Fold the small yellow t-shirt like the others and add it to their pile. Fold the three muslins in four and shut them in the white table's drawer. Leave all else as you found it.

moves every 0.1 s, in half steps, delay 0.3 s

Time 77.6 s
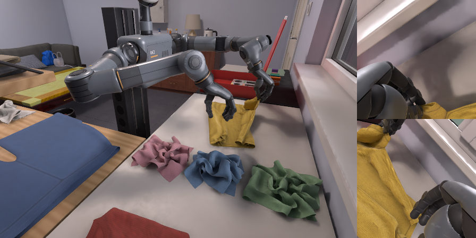C528 R542578406500600500600500502035t516521624i526572625m506573624r485573621e430549397 L602584458487599503403487520000t516453620i524443625m506445624r487450621e572536551

L484492500500498496500
L468484498498496489500
L462480499497496488500
L462482502497496488500
L462486502498496485500
L459492501498496485500
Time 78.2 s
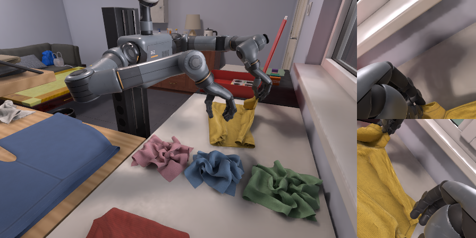C528 R542578406500600500600500502035t516521624i526572625m506573624r485573621e430549397 L598582458492600502402492518000t516453620i524443625m506445624r487450621e572534552

L459494501498494485500
L457496502498494485500e499500487
L454502502498494485500
L453512503499492482500
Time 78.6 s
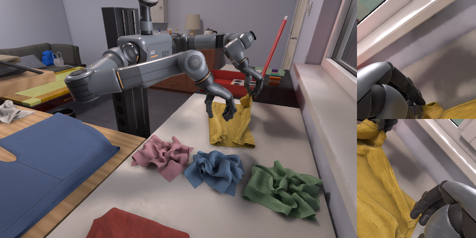C528 R542578406500600500600500502035t516521624i526572625m506573624r485573621e430549397 L589579458503600499401503515000t516453620i524443625m506445624r487450621e572532552

L452514506499490482500
L454516505500492484500e493490469
L460518503501492486500e491482466
L467520503500494488500e490476468
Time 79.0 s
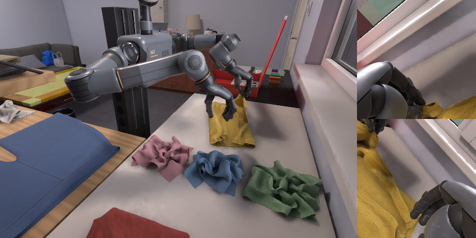C528 R542578406500600500600500502035t516521624i526572625m506573624r485573621e430548397 L580580459516599498402516509000t516453620i524443625m506445624r487450621e572532548

L472522503501494490500e488476465
L472524503501494490500e486480462
L473522502501494490500e485480463
L473524502500494488500e483478464
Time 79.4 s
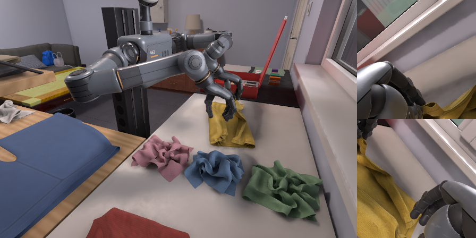C528 R542578406500600500600500502035t516521624i526572625m506573624r485573621e430548397 L572584460526596498404527504000t516453620i524443625m506445624r487450621e570527541

L472532503500494488500e480488456
L472538503501494490500e479496454
L474542504501496490500e477498453
L476542503501496490500e476500456
